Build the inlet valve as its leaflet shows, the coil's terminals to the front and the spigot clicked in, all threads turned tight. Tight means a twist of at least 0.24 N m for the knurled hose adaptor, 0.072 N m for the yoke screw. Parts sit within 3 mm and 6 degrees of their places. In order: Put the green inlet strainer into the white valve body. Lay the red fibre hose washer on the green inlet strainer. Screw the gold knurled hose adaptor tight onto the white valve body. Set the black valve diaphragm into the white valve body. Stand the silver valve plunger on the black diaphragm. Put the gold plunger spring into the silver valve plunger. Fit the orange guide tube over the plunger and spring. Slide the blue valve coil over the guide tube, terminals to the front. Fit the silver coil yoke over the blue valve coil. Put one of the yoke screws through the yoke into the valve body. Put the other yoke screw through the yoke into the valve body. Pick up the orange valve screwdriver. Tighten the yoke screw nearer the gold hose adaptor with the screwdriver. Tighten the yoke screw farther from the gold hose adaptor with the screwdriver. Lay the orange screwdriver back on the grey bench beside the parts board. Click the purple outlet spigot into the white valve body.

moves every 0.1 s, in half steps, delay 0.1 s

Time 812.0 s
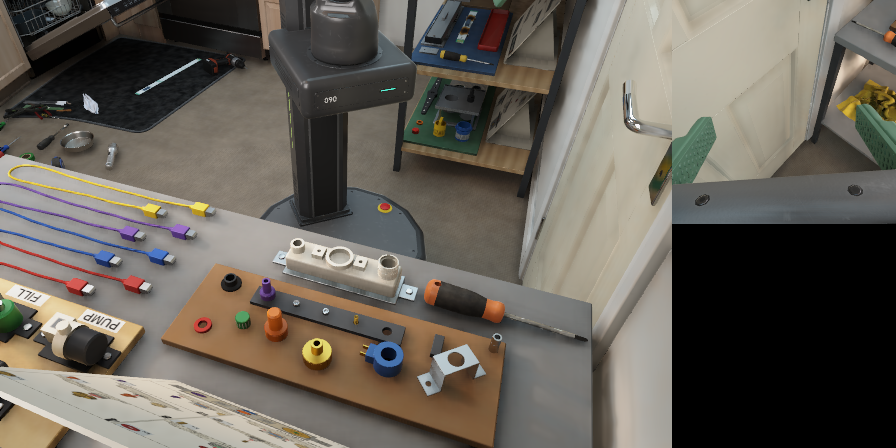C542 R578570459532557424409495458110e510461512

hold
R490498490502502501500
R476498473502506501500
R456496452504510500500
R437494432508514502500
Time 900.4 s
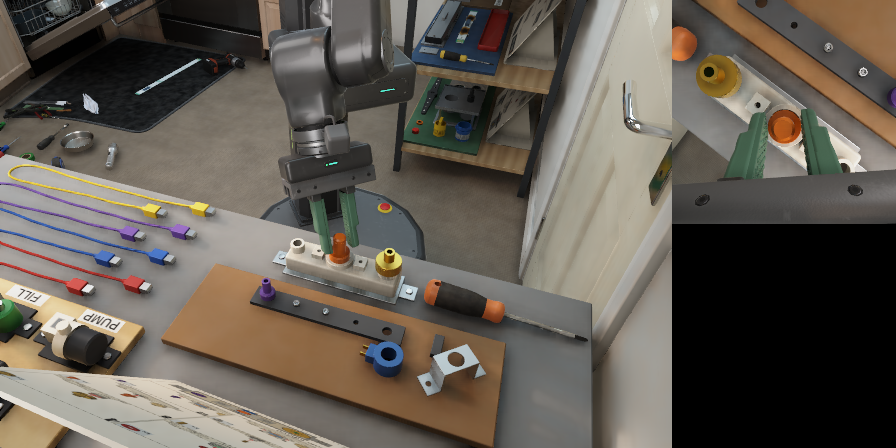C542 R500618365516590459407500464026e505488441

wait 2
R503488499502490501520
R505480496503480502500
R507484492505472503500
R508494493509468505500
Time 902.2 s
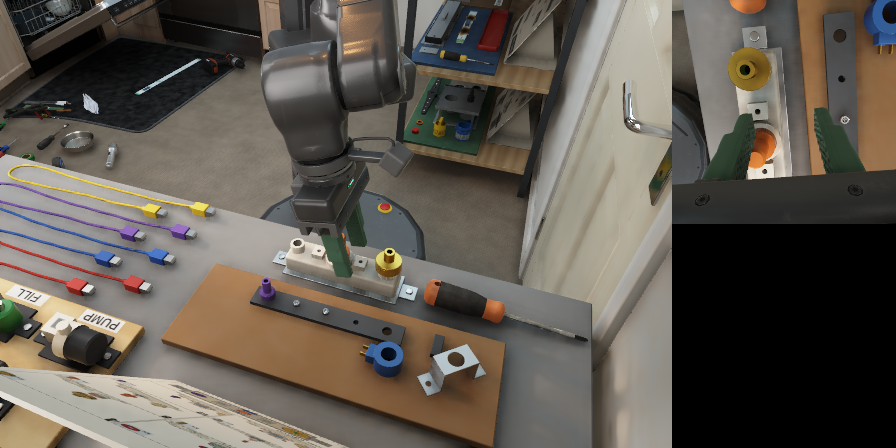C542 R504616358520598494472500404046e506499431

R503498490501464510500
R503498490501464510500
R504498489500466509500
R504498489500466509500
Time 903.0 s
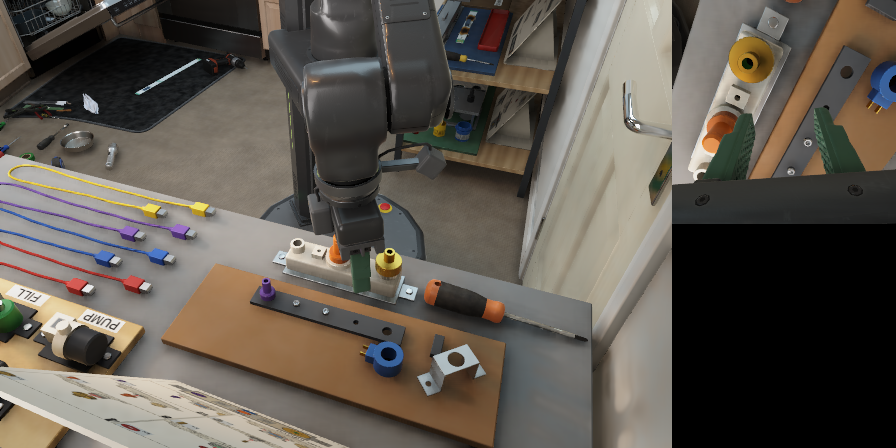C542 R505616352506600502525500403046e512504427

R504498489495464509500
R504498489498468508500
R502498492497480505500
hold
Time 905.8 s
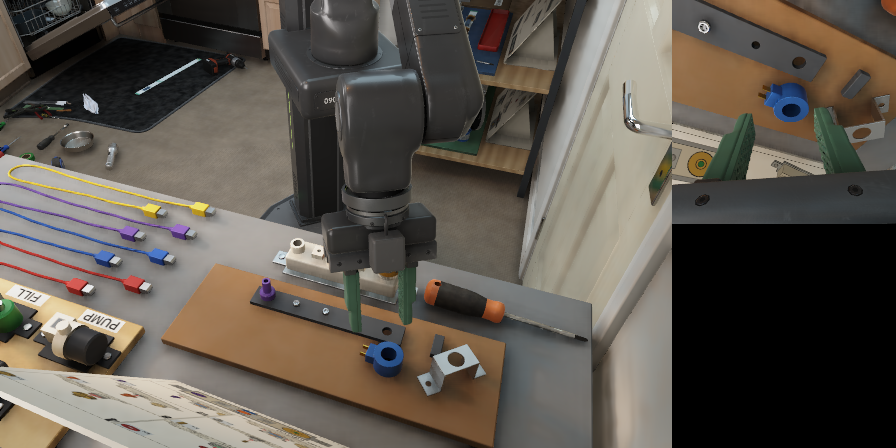C542 R512615332508594467597500525046e514505426

R509498489492466498500
R511500488491464495500
R510504490491464495500
R508510491493472496500
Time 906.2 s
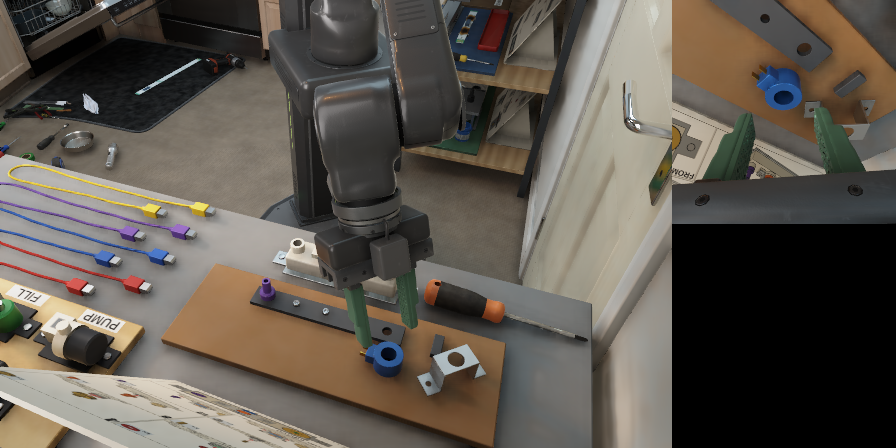C542 R514616329520591464587500549046e511507425

R506516494495480497500
R503514499
hold
hold
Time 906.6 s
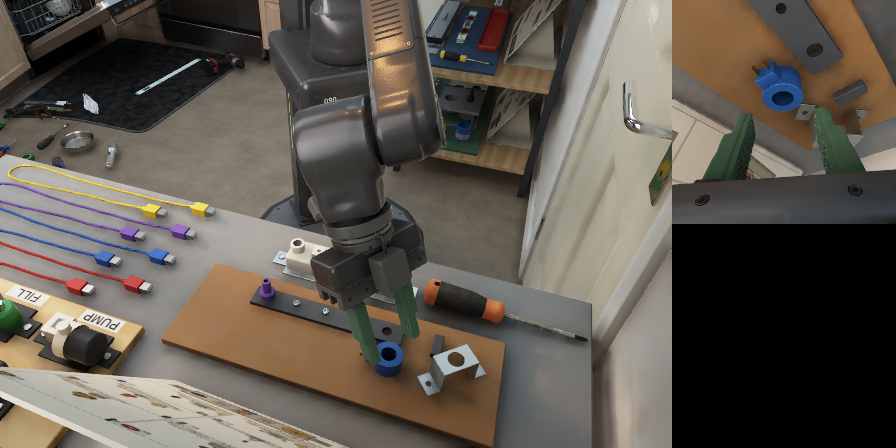C542 R515619328526590464580500559046e510510423

hold
R502510501
R501522503500498500500
R501526503
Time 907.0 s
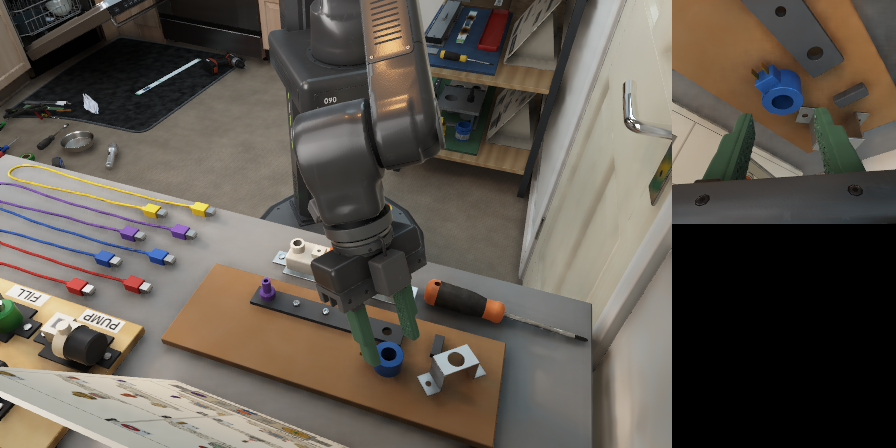C542 R515621328526590465580500560046e510511422

R499522502
R499518502
R501514503
R501508503
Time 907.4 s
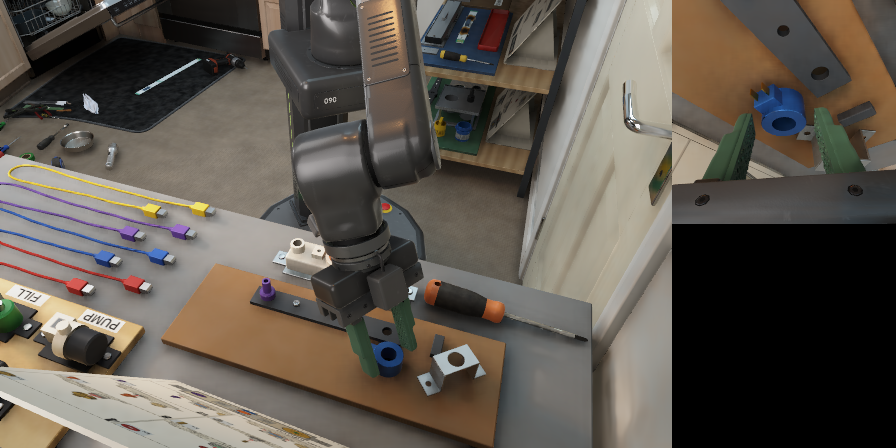C542 R514626328526590465580500560046e510514420

hold
hold
R501498503500500500482
hold
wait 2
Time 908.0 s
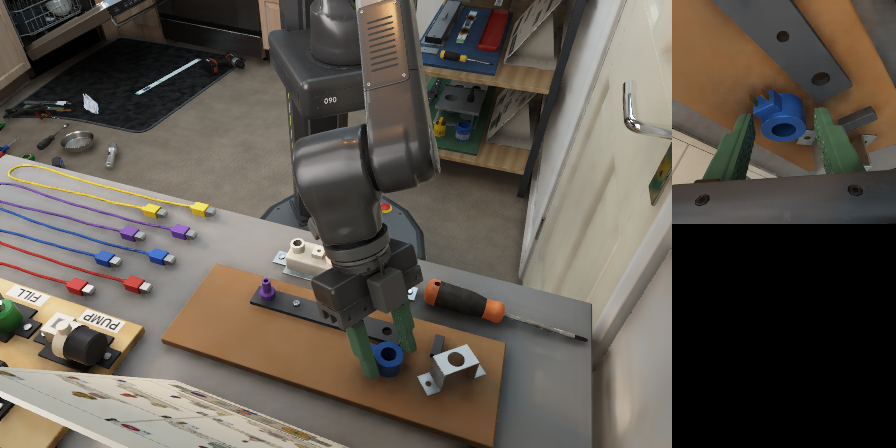C542 R515626328526590465580500560045e510514420

hold
hold
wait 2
R500476504500504500500
R498456508500510500500
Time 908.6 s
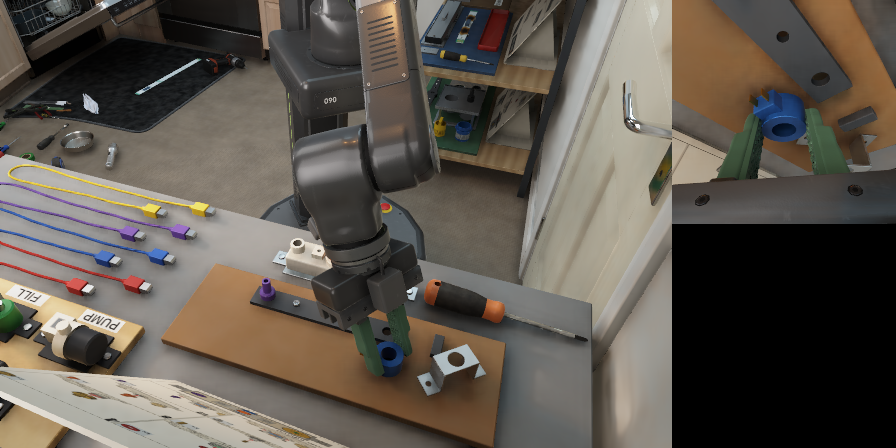C542 R514625328526590465581500559032e510513421

R494452519500520500500
R490460526500530500500
R488470530500536500500
R488480533500538500500
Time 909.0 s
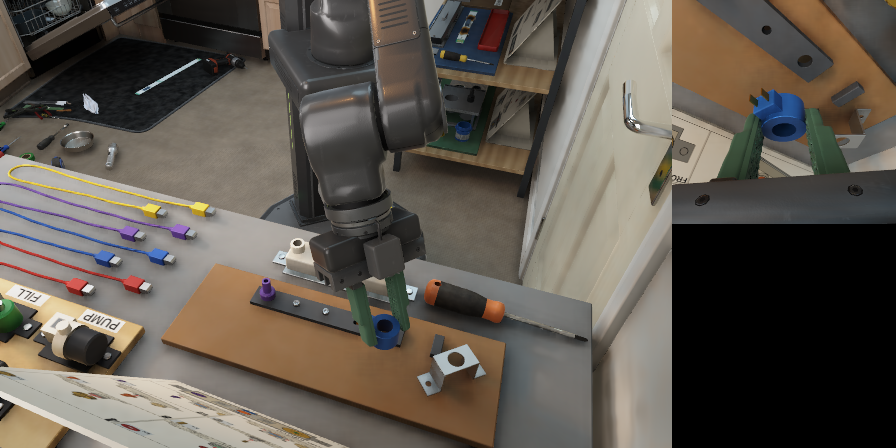C542 R512616333518590460591500541032e511504427

R488488533500538500500
R487488532500538500500
R486488533499536502500
R487490534499536502500
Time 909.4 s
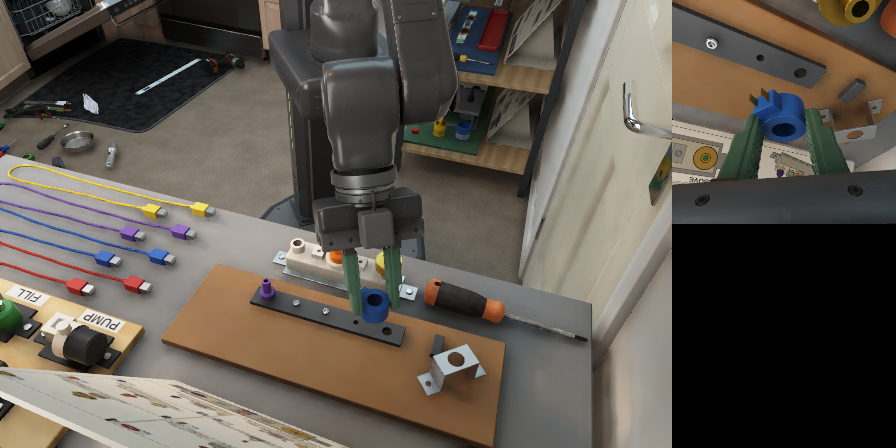C542 R509614339506590457599500514032e514498432

R487488534500538500500
R487488534500538500500
R487488534500538500500
R487490534500538500500
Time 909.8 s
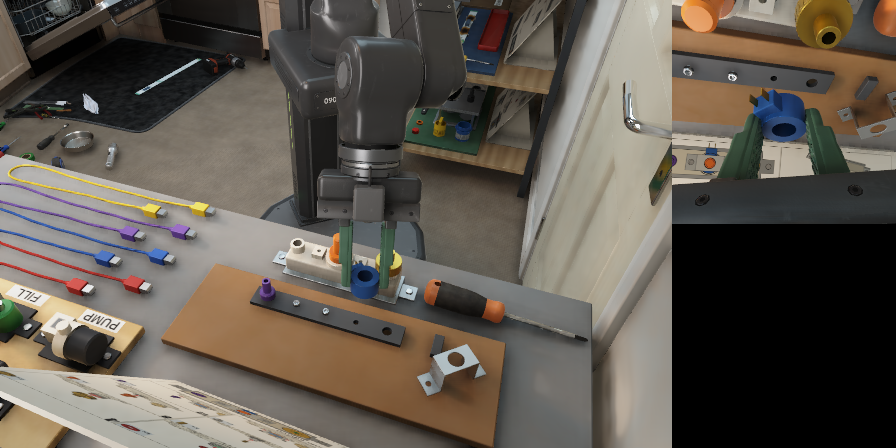C542 R507612347494590457599500486032e516494437

R486488533500538500500
R485488535500538500500
R486490536500538500500
R486488536500538500500
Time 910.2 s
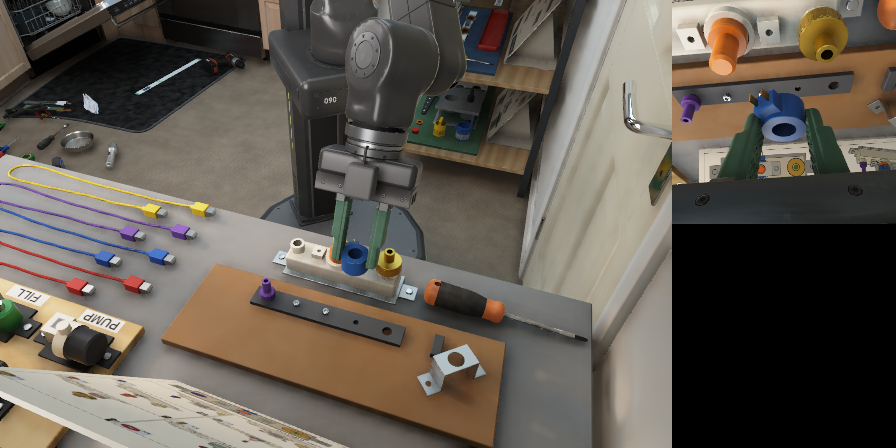C542 R504610354482590460591500459032e517491440

R486488536500538500500
R486488536500536500500
R488490537500536500500
R489492535500536500500
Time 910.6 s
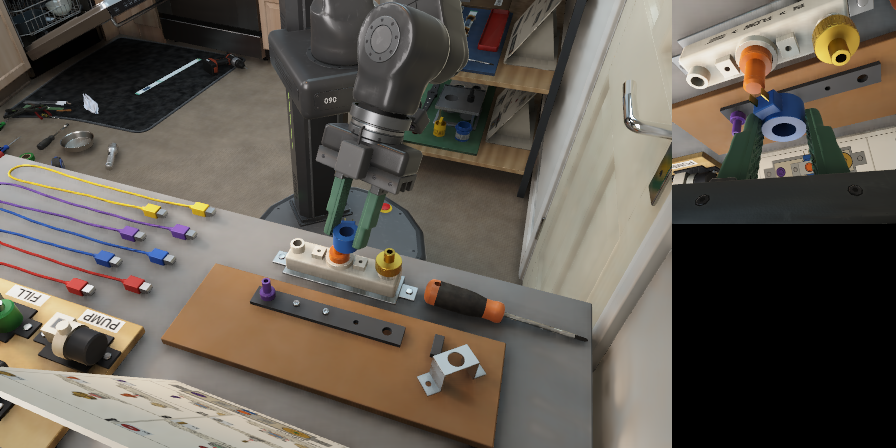C542 R501608361472590467577500436032e518488443

R490504529499530502500
R494514519499520502500
R497510510500510500500
R499502506
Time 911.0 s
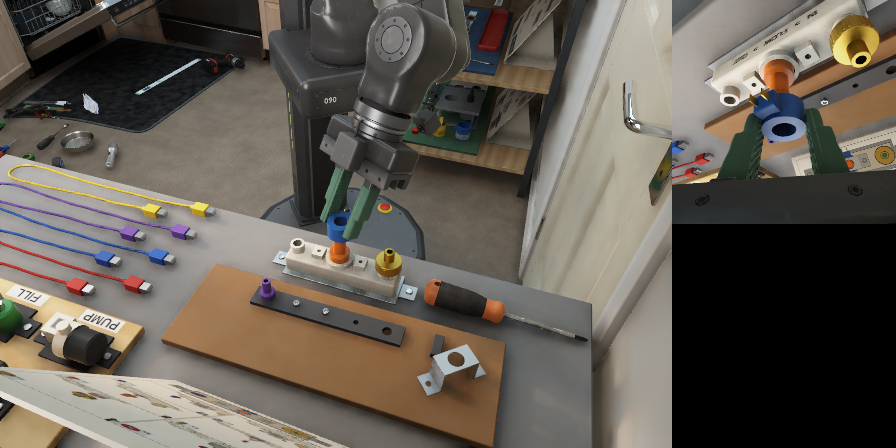C542 R500610365466590471565500424032e519488443

hold
hold
R500498500500502500500
R500502500500506500500
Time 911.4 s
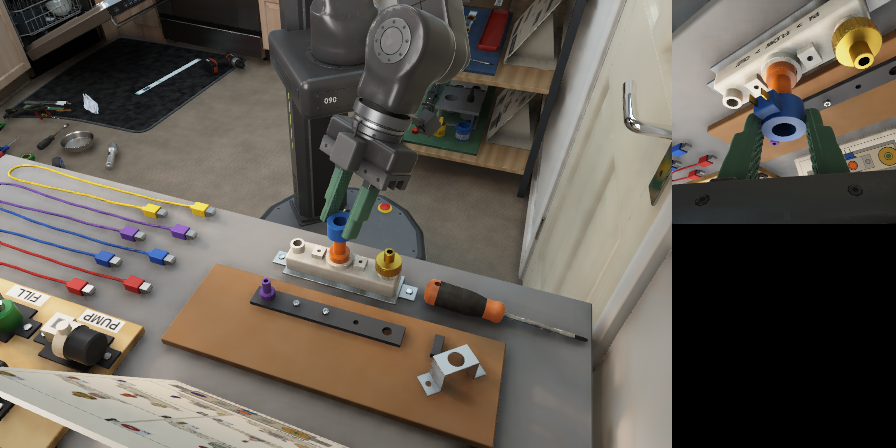C542 R499609366466590472564500424032e519488443

R500512500
R499520502
R499524502
R501524503
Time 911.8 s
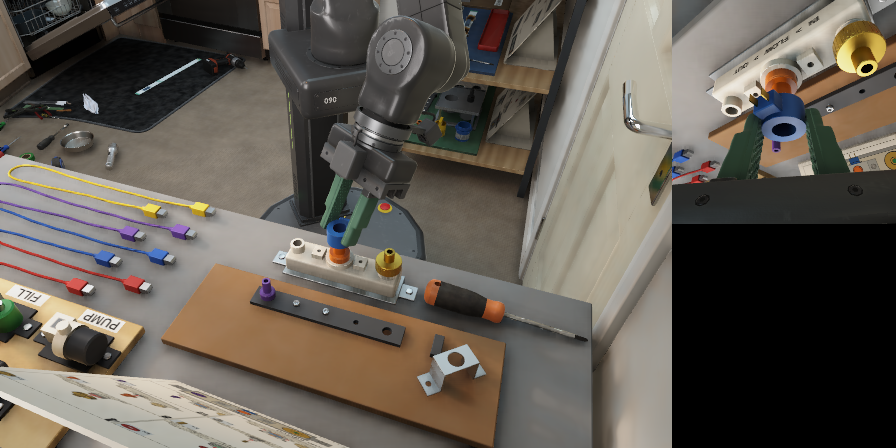C542 R499614365466590472563500422032e519491440

R501520503
R499516502
R499508502
hold
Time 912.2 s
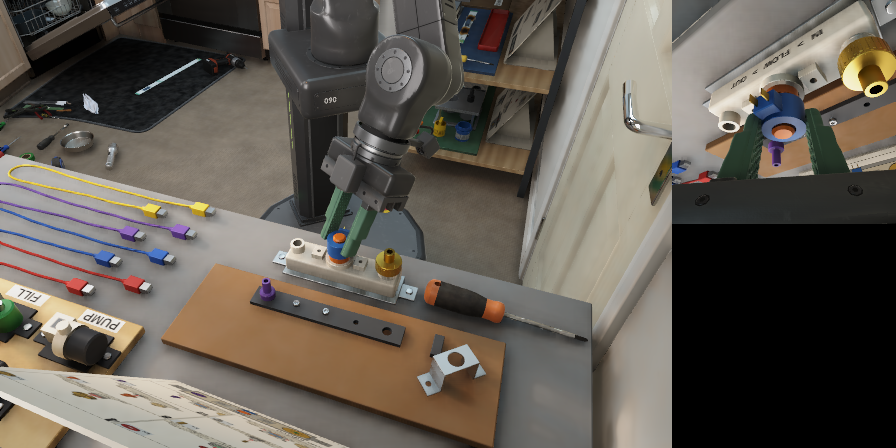C542 R499617365466590472563500422032e519493438

hold
R501498503500500500511
hold
hold
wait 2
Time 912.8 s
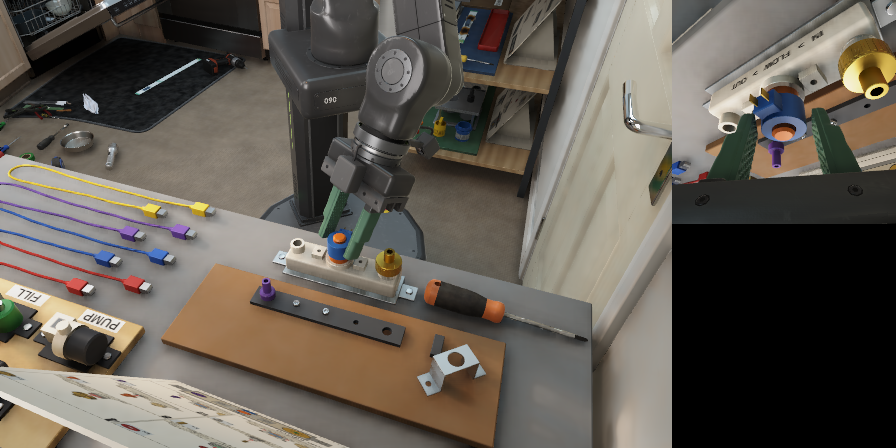C542 R499617366466590472563500422043e519493438

R499500502
hold
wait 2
R503478499500498500500
R506458494500494500515
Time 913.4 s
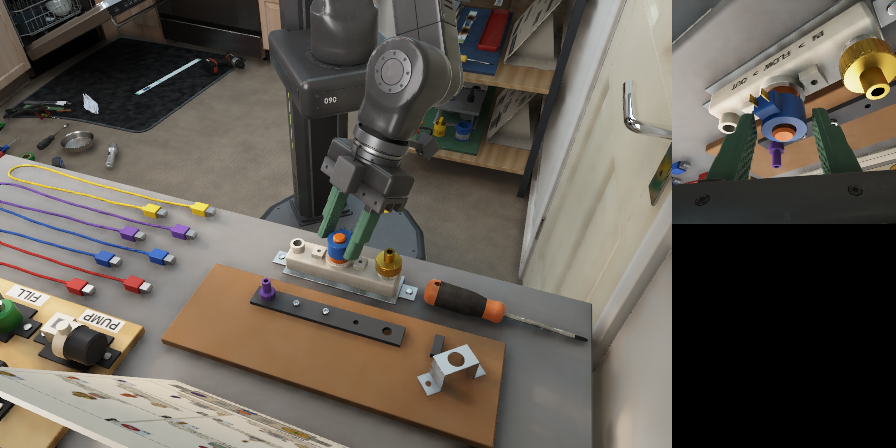C542 R499616365466590472563500423043e519492439

R516456479500482500500
R527468465500470500500
R533484459500466500500
R533494459498464499500
